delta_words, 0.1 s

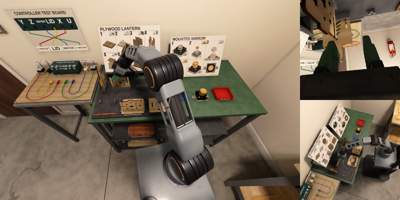R -216 497 558, -58 81 -3, 6 0 -100, 46. Camera 679, 0 80 60, 100 0 0

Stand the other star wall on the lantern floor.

R down 1 away 2 tipaway 0
